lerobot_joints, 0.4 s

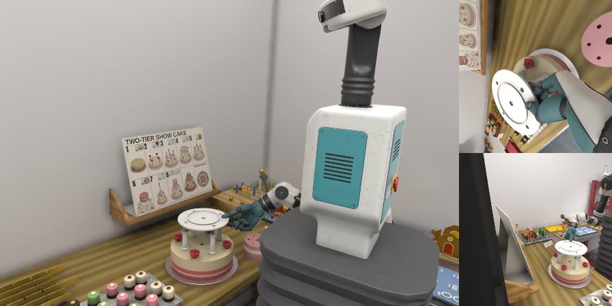R joints -17 16 128 38 -60 116, 421 -180 176, 56 83 -8, 38 -34 -86, 0, tips 24 42 123, 24 56 125, 6 48 123, -10 42 56, -22 42 51. Torso joints 444. Base. Camera -173 740 691, 52 -82 -25, -84 -55 4
{"j1.pos": -17.1, "j2.pos": 16.2, "j3.pos": 128.3, "j4.pos": 37.7, "j5.pos": -59.6, "j6.pos": 115.6, "grip.pos": 0, "thumb_x.pos": 23.7, "thumb_y.pos": 42.1, "thumb_z.pos": 122.5, "index_x.pos": 23.5, "index_y.pos": 56.3, "index_z.pos": 125.2, "middle_x.pos": 6.1, "middle_y.pos": 47.5, "middle_z.pos": 122.6, "ring_x.pos": -10.0, "ring_y.pos": 42.5, "ring_z.pos": 56.1, "little_x.pos": -21.8, "little_y.pos": 41.5, "little_z.pos": 51.3, "t1.pos": 444.4, "forward.pos": 0.0, "left.pos": 0.0, "turn_left.pos": 0.0}

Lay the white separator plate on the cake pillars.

{"j1.pos": -16.6, "j2.pos": 15.2, "j3.pos": 128.0, "j4.pos": 37.3, "j5.pos": -59.9, "j6.pos": 115.0, "grip.pos": 0, "thumb_x.pos": 19.6, "thumb_y.pos": 89.2, "thumb_z.pos": 85.5, "index_x.pos": 16.5, "index_y.pos": 26.2, "index_z.pos": 107.2, "middle_x.pos": 4.0, "middle_y.pos": 33.3, "middle_z.pos": 113.2, "ring_x.pos": -10.1, "ring_y.pos": 42.7, "ring_z.pos": 55.8, "little_x.pos": -21.4, "little_y.pos": 41.4, "little_z.pos": 51.4, "t1.pos": 444.5, "forward.pos": 0.0, "left.pos": -0.1, "turn_left.pos": 0.0}
